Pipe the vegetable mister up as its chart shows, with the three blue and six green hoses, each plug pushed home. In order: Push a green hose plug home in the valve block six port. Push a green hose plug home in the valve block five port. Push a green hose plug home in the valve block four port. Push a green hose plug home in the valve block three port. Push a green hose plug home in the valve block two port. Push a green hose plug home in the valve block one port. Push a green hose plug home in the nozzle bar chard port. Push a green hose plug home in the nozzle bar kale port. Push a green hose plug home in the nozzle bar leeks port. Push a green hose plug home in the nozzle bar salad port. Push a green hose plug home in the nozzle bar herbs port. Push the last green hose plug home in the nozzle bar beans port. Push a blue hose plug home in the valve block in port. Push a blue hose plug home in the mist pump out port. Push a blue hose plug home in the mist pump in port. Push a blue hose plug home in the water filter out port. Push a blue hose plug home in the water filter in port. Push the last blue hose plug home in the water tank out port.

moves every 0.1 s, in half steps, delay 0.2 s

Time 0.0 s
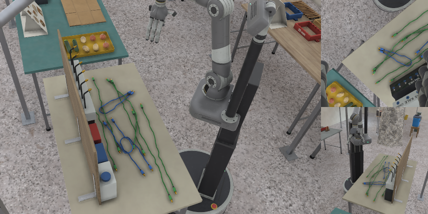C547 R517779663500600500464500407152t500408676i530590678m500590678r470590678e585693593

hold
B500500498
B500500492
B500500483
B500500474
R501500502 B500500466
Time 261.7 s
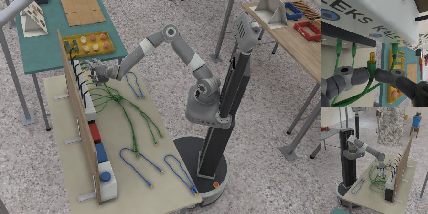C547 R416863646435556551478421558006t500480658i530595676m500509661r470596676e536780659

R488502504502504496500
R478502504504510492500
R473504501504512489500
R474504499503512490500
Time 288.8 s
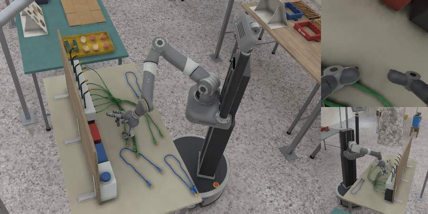C547 R468906570446584499442463573043t500464659i530622659m500530660r470625657e522803657

R500478500
hold
hold
R500500500t500501500
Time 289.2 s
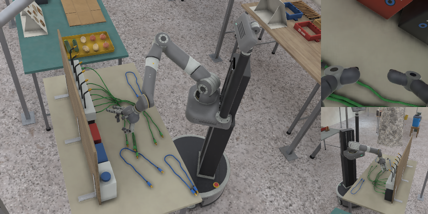C547 R468897570446584500442462572041t500466658i530622659m500530660r470625657e525796657

Rt500505500i500503498m500496500
R502496499499496498500t500506500m500495500
R504490495499490496500m500495500
R507482492498482494500t500504500m500496500
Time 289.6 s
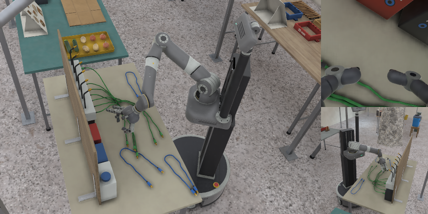C547 R468897570446584500442462572039t500467658i530623659m500530660r470625657e524796657

R508476491500474493500e520506533
R511476491500470490500t500500499m500497499
R511480489499468488500t500506497i500495504m500488495r500495504
R510486487500468490500t500500499i500500501m500497499r500499500
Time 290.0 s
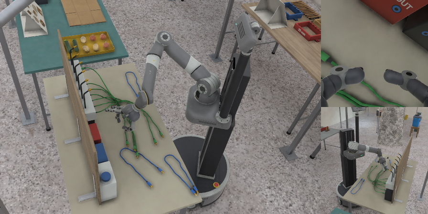C547 R469893568450586493431465564028t500473658i530624657m500524660r470625657e528796662

R509492488500468490500t500506498i500495504m500491497r500495504e505526524
R510498487500468490500t500499501i500503498m500506503r500503497
R511502489501468489500
R510500487503468490500
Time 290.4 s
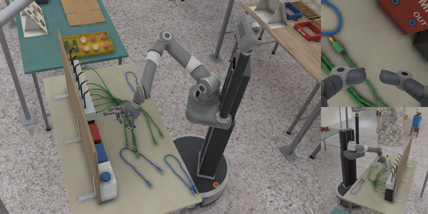C547 R472890565460590482415471544019t500475657i530622659m500517657r470622659e530799667

R510500487503468490500r500502499e492526503
R511504489504468489500e487532500
R511508489504468489500m500501500
R510518487506468491500
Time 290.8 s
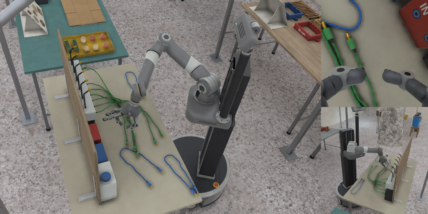C547 R475890562472593475405477521025t500475658i530625657m500523660r470625656e529805669

R510528487507470492500
R511534489507472492500
R510532490505474494500
R507526492504480495500
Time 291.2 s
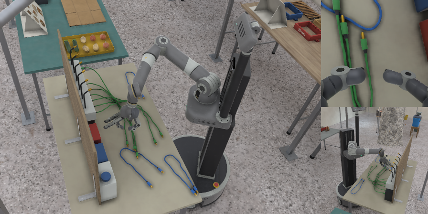C547 R478894559485595474401484497026t500474658i530625657m500524660r470625657e526811667

R505518496503486498500
R503508498
hold
hold
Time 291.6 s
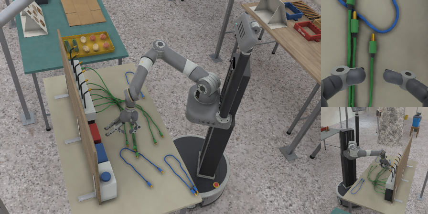C547 R479900558493597475403488480026t500474658i530625657m500524660r470625657e522816664

hold
R500512487e491514492
R501526474
R502538466
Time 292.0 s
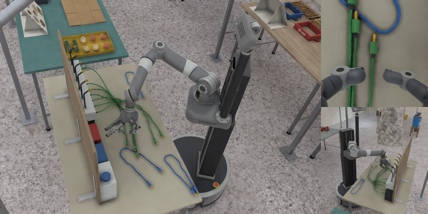C547 R479900557493597475403488480026t500474658i530625657m500524660r470625657e522816664

R502540463
R503536470
R498530481
R490520490
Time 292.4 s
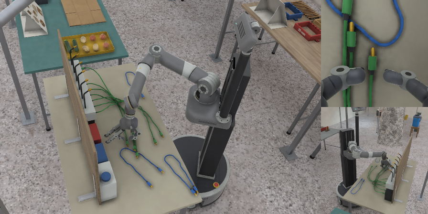C547 R480908550494597475403488480026t500474658i530625657m500524660r470625657e518821658

R485514494
R482508496e495514494
R480500497e496512495
R491488502
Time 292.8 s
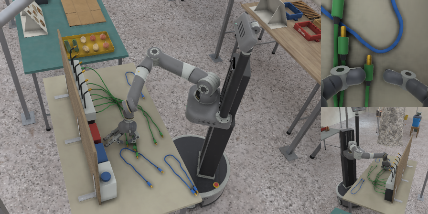C547 R477913547493597475403488480026t500474658i530625657m500524660r470625657e515824655

R503478508
R509472516
R509472518
R504484512
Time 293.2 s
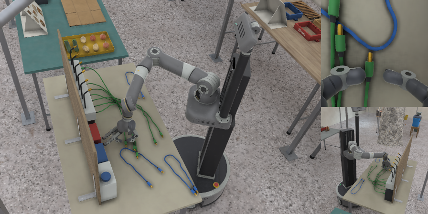C547 R476910548493597475403488480026t500474658i530625657m500524660r470625657e515824655

hold
R500500500
hold
hold
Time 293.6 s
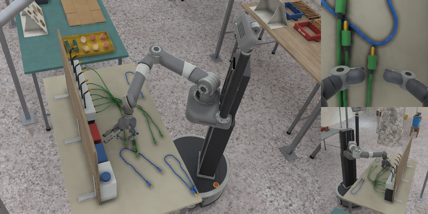C547 R477907550493597475403488480026t500474658i530625657m500524660r470625657e517821658

hold
R502508499500502500500
R502518496500504500500
R501526494500504500500
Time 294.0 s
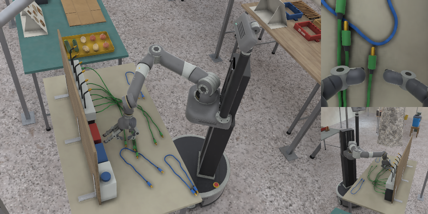C547 R477907550493597475403488480026t500474658i530625657m500524660r470625657e517821658

R500528493500504500500e493520490
R501524494e494520492
R500520497e497516500
R500514500
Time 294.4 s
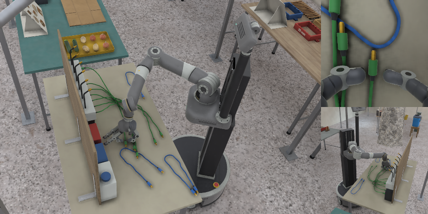C547 R477912549493597476402488483026t500474658i530625657m500524660r470625657e516823656

R498512501
R498512501
Rt500505501m500495500
hold
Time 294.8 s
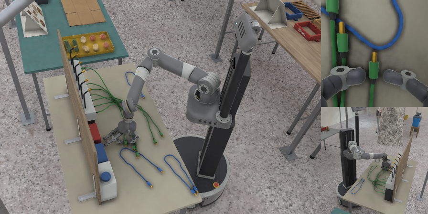C547 R477914549494597476402489483026t500474657i530625657m500524660r470625657e516825656

Rt500505501m500495500
Rt500499500m500495500
Rt500499500m500495500
Rm500495500
